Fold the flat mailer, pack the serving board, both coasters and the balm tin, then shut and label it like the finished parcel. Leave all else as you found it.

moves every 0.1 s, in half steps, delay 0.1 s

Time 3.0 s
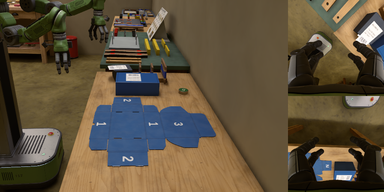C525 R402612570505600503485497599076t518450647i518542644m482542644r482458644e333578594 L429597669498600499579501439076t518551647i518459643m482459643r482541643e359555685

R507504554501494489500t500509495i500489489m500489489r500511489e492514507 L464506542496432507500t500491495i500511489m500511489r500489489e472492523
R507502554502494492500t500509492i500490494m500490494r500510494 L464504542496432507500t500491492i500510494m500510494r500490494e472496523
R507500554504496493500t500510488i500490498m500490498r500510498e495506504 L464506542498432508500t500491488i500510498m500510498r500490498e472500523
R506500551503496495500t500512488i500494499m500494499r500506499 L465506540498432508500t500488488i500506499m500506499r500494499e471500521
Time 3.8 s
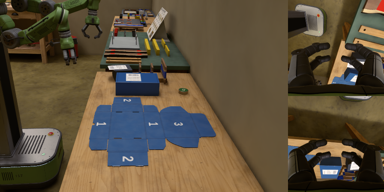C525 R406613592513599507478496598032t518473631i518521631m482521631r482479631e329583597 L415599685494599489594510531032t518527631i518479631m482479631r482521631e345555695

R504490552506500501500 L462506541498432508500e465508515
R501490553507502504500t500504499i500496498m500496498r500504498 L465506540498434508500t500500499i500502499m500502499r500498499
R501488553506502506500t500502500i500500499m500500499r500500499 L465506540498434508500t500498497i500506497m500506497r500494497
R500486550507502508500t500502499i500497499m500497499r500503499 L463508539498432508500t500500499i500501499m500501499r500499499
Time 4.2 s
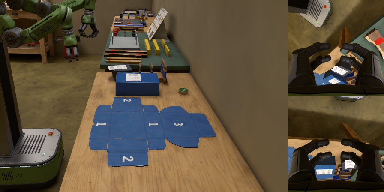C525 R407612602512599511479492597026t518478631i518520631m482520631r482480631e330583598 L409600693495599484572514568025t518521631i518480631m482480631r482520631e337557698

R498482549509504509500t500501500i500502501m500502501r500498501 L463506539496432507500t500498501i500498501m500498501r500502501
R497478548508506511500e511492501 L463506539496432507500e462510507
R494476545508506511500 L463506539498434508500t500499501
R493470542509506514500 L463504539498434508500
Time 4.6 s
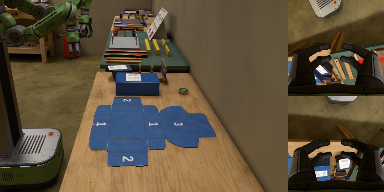C525 R407608614505599516483485598024t518480630i518519630m482519630r482481630e334580599 L400602702499598480524520595023t518520631i518480631m482480631r482520631e329562700

R491472538510506515500 L465506536498438508500
R491480525507504508500 L479504523500460504500
R495492509 L492502507501484503500
hold
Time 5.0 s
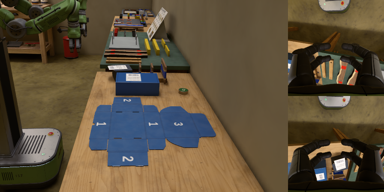C525 R405603620498598520488480597024t518480630i518520631m482520631r482480630e336571600 L395603708503598479489521597024t518520631i518480631m482480631r482520631e323565700

L501498498
hold
hold
R496498498 L496498500
hold
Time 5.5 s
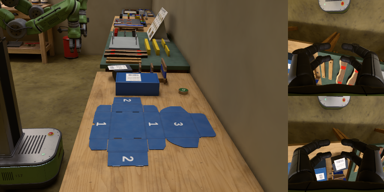C525 R406603620498598521488479597024t518480630i518520631m482520631r482480630e336571600 L395603708502598479488521597024t518520631i518480631m482480631r482520631e323565700

R496498498
L498498499
hold
hold
B500499500
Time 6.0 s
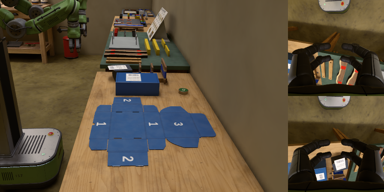C525 R405603620498598521488479597024t518480630i518520631m482520631r482480630e336571600 L395603708502598480488521597024t518520631i518480631m482480631r482520631e323564700

B501495500
B503489500
B505482499
B506476499
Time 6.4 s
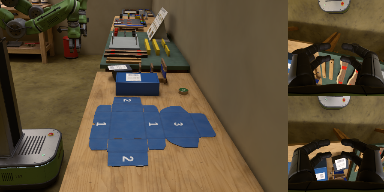C525 R406603618498598520488480597024t518480630i518520631m482520631r482480630e336571598 L396603706503598479488521597024t518520631i518480631m482480631r482520631e323564698

B507470498
B509465498
B510460498
B511456499
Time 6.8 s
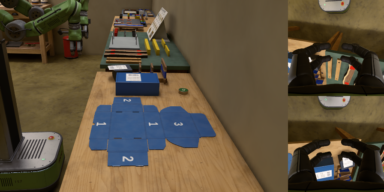C525 R411603604498598520489479597024t518480630i518520631m482520631r482480630e341571586 L401603692502598479489521597024t518520631i518480631m482480631r482520631e328565686

B512451498
B514447498
B515442497
B515439497
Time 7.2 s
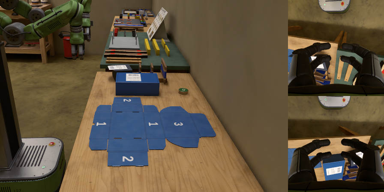C525 R417603587498598520489480597024t518480630i518520631m482520631r482480630e348571567 L408603675502598479489521597024t518520631i518480631m482480631r482520631e336565667

B516436497
B517434498
B517432497
B517431497
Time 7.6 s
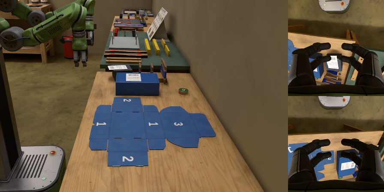C525 R427603560498598521490479597024t518480630i518520631m482520631r482480630e357571541 L418603648502598479490521597024t518520631i518480631m482480631r482520631e346564641

B517430497
B518430497
B518430497
B518430497
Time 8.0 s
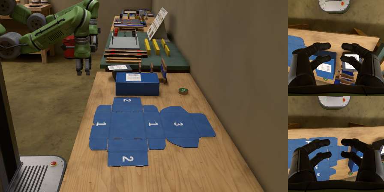C525 R437603531498598521491479597024t518480630i518520631m482520631r482480630e367571512 L429603618502598479491521597024t518520631i518480631m482480631r482520631e357564613

B517431497
B516434497
B516436497
B515439497
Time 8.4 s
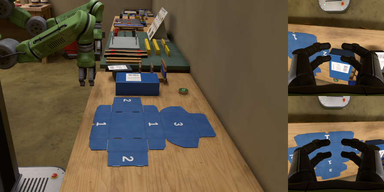C525 R448603498499598521492479597024t518480630i518520631m482520631r482480630e376571484 L441603586502598480492520598024t518520631i518480631m482480631r482520631e367564584

B515442498
B514446498
B513450498
B511455498
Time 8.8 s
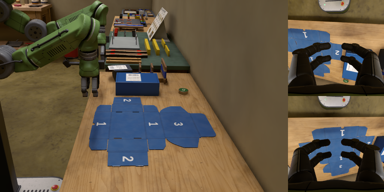C525 R456603474499598521492479598024t518480630i518520631m482520631r482480630e384571460 L449603562501598480493520598024t518520631i518480631m482480631r482520631e376564560

B510460498
B508465498
B507471499
B506477499
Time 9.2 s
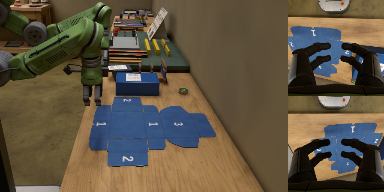C525 R460603459499598521493479598024t518480630i518520631m482520631r482480630e390571442 L454603547501598480493520598024t518520631i518480631m482480631r482520631e382564543

B505482499
B503488499
B502494500
hold
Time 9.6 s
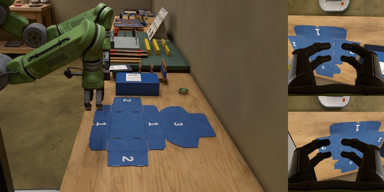C525 R463603450499598521493479598024t518480630i518520631m482520631r482480630e392571434 L457603539501598480493520598024t518520631i518480631m482480631r482520631e384564535

hold
hold
hold
hold
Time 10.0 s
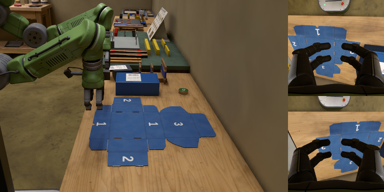C525 R463603451499598521493479598024t518480630i518520631m482520631r482480630e392571434 L457603539501598479493521598024t518520631i518480631m482480631r482520631e385564535

hold
L498500499
R497508501e500510500 L497508501e500510500
R497522501e500524500 L497522501e500524500
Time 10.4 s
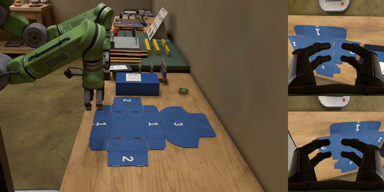C525 R463603451499598521493479598024t518480630i518520631m482520631r482480630e392571434 L457603539501598479493521598024t518520631i518480631m482480631r482520631e385565535

R497538501e500538500 L497538501e500538500
R498548499e500548500 L498548499e500548500
R498556499e500554500 L498554499e500552500
R498552499e500554500 L500552500e500550500
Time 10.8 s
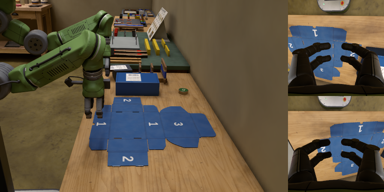C525 R463610451499598521493479598024t518480630i518520631m482520631r482480630e392578434 L457611539501598479493521598024t518520631i518480631m482480631r482520631e384572535

R500548500e502550501 L498548499e500548500
R498546499e502548501 L498546499e500548500
R497546501e500546500 L498544499e502548501
R497542501e500544500 L498542499e502546501
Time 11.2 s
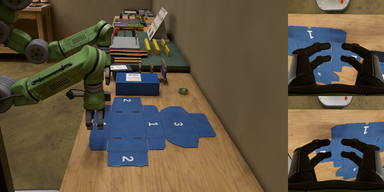C525 R463623451499598521493479598024t518480630i518520631m482520631r482480630e392589434 L457623539501598479493521598024t518520631i518480631m482480631r482520631e384582535

R497542501e500544500 L498542499e500544500
R498544499e500544500 L497544501e500544500
R498538499e502540501 L497538501e502540501
R498526499e503530499 L498526499e504532500
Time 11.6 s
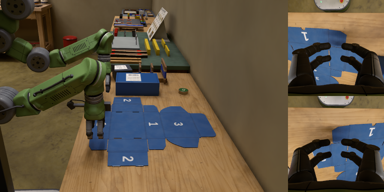C525 R463632451499598521493479598024t518480630i518520631m482520631r482480631e392598434 L457632539501598479493521598024t518520631i518480631m482480631r482520631e384592535

hold
hold
hold
Re500502500 Le502502501
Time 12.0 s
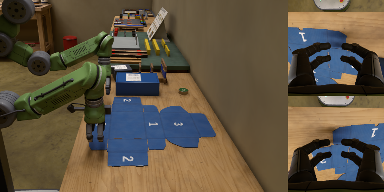C525 R463634451499598521493479598024t518480630i518520631m482520631r482480631e392602434 L457634539501598479493521598024t518520631i518480631m482480631r482520631e385596535

hold
R499506502 L499506502
R501532507 L501532507e497508501
R505560512 L504560514
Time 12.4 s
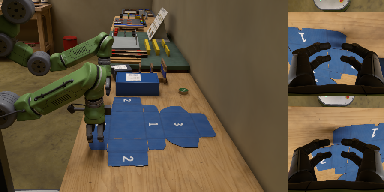C525 R463635451499598521493479598024t518480630i518520631m482520631r482480631e392602434 L457635539501598479493521598024t518520631i518480631m482480631r482520631e385596535

R506570514e495526502 L504570514
R506562514e490510501 L505562512e499514502
R501550510 L501550507
R497536505e496510500 L498536499e496526500
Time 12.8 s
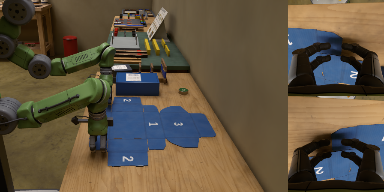C525 R465649454498598520493479598024t518480630i518520631m482520631r482480631e392608434 L459649542501598479493521598024t518520631i518480631m482480631r482520631e385600535

R498516508 L499516490
R497504514 L498504483
R497494514t500500501 L499494486
R498482512 L499482488
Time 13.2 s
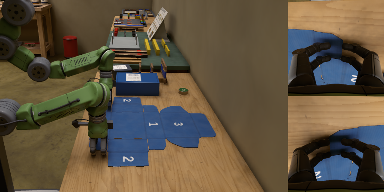C525 R465652455499598520493480598025t518479630i518520631m482520631r482479630e391609435 L459651541502598480493520598025t518521630i518480631m482480631r482521630e384603535

R498470512t500503500 L499470488
R495460513502500501500t500505499r500504499 L498460483r500496499
R493454521t500506498r500505498 L495454475t500495498r500495498
R494452533t500505498i500502500m500502500r500504498 L498454465t500495497i500498500m500498500r500495497
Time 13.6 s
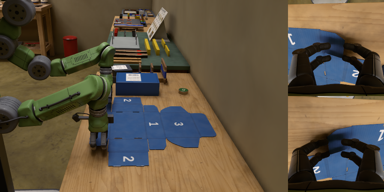C525 R465646457499598520493480598029t518475632i518520631m482520631r482476632e392607435 L459646539502598480493520598029t518525633i518480631m482480631r482525632e384601535

R494458545t500506497r500505497 L500458454
R494466554t500506498e510480510 L501466444
R492478561r500504499e505478512 L502478437t500496499r500496499e500494496
R493488564e507488513 L501488435
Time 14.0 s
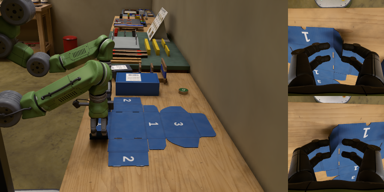C525 R464636466499598520493480598026t518480629i518522631m482522631r482480628e394603437 L459636530502598480493520598026t518521629i518478631m482478631r482521629e385597534

R493500564506500501500t500501502r500499502e507502513 L501500435493500501500
R494510562511500501500t500499503r500497503 L500510436488500501500t500501503r500501503
R494522554512500502500t500497504r500495504 L500522445487500500500t500503504r500503504
R494532540513500500500t500495504r500494504 L499532459487500500500t500504504r500505504
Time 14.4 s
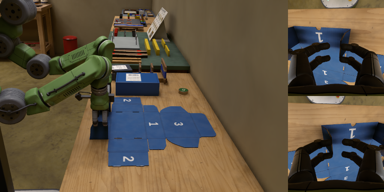C525 R463635479498597524493476597022t518483629i518522631m482522631r482482629e396601439 L460636517502597476493524597024t518518629i518478631m482478631r482517628e386599532

R496538525513500500500t500496502r500497501 L501536473485500499500t500503501r500504502
R495542513512500499500t500496501 L499542486488500498500
R497542505 L497542494r500502501
R497540501504500500500 L496540498r500502501
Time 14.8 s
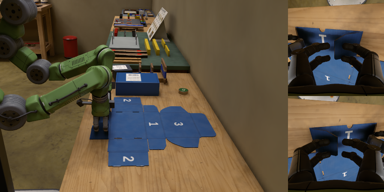C525 R463643484498595531493469595027t518479631i518522631m482522631r482478631e395607439 L461643512502595468494532595028t518522631i518478631m482478631r482521631e385605532

R498532499 L498534499
R498524499t500499500 L500526500
R498514499 L498514499r500502501
L498512499499500502500
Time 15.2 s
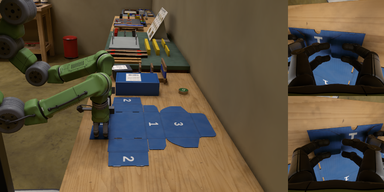C525 R462649484498595533493467594027t518479630i518522631m482522631r482479630e394609439 L461649512503595468494532595027t518521629i518478631m482478631r482521630e384607532

Lr500504502
Lt500502502
Rt500497503r500498502
Rr500497502 Lt500503503r500505503
Rt500496503
Lt500503503r500505503
Rt500496504r500497503 Lt500504504r500506504
Rr500496503
hold
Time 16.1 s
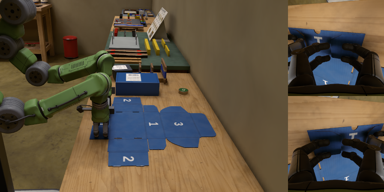C525 R462649484498595532493468594027t518479629i518522631m482522631r482479630e394610439 L461649512503595468494532595027t518521629i518478631m482478631r482521630e384607532

Rt500496504
Rr500496503 Lt500504504
R499506497500500500500 L498506504r500506504
R506472480496500500500t500495504 L502472522504500502500
R513436459489500499500r500495503 L507436542511500501500t500505503r500506503
R521416443487500500500r500499500 L514416558513500500500t500501500
R525424436487500500500t500503498r500503498 L517424566513500500500t500497498i500501500m500501500r500497498
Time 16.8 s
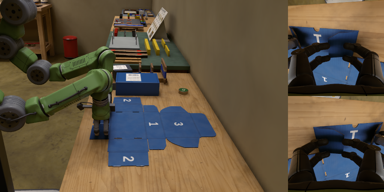C525 R463645481498595530493470595031t518475633i518522631m482522631r482476633e395607439 L461645515502595470493530595030t518524633i518478631m482478631r482525633e386605532

R539444437489500499500t500507496i500496499m500496499r500507496 L530444566511500501500t500494496i500504498m500504498r500492495
R555466441t500510495i500492497m500492497r500511495 L546466566506500501500t500496498i500502500m500502500r500494497
R576486443496500500500t500502498i500498499m500498499r500503499e531484497 L568486564504500500500t500497498i500504498m500504498r500494497e566458520
R591500449t500503498i500494498m500494498r500506498 L584500563t500495498i500508497m500508497r500492497e578466524
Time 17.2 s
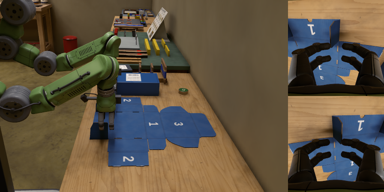C525 R470632468499597522493478597026t518479631i518520630m482520630r482479630e403598438 L466632529501598478493522597025t518521631i518480630m482480630r482522631e395595535

R603508460t500498501i500503502m500503502r500497502e586466496 L594508553t500500501i500499500m500499500r500500501e589480525
R606514473e551474498 L601514541t500501501e593486525
R605516486i500504502r500496502 L606516527i500495502m500495502
R605520495 L604520518
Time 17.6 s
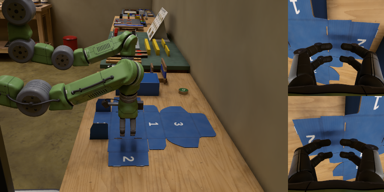C525 R493633458498598521493479598021t518481630i518518630m482518630r482482630e419591437 L487633542500598479493521598021t518519631i518482629m482482629r482518630e413589540

R605520500 L600522513
R593520500 L590520510
R561512501 L561512505
R527504501 L530504500
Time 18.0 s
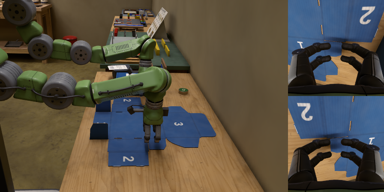C525 R514638458497598521493479598024t518480630i518520631m482519631r482480631e439584438 L508638546500598479493521598024t518520631i518480630m482480630r482520631e432583544

R504500500
hold
hold
hold
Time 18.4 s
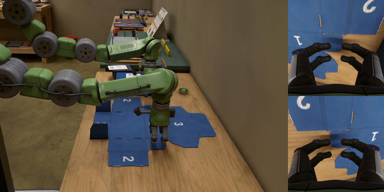C525 R518638458498598521493479598024t518480630i518520631m482519631r482480631e442583438 L512638546501598479493521598024t518520631i518480630m482480630r482520631e435581544

hold
hold
R497498501
hold
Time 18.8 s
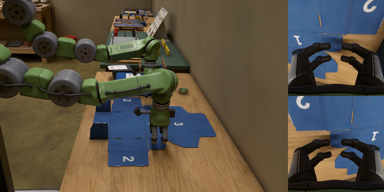C525 R518639458499598521493479598024t518480630i518520631m482519631r482480631e442583438 L512639546501598479493521598024t518520631i518480630m482480630r482520631e435581544

hold
hold
hold
R500536500 L500538500
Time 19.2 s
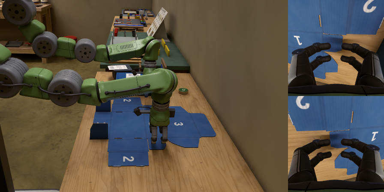C525 R518639458499598521493479598024t518480630i518520631m482519631r482480631e442583439 L512638546502598479493521598024t518520631i518480630m482480630r482520631e435581544

R501572498 L498572499500498500500
R498572499 L496574498
R499546502500500500500 L499548497
R497522510 L499520490
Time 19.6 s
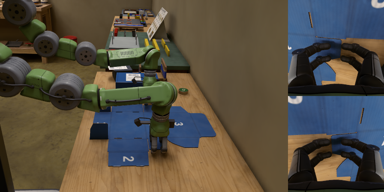C525 R519649458498598521493479598024t518480630i518520631m482519631r482480631e442586439 L512650546501598479493521598024t518520631i518480630m482480630r482520631e435585544

R494504515 L496504482
R493492512 L495494484
R494482511 L496482486
R496468512 L498468487r500498499
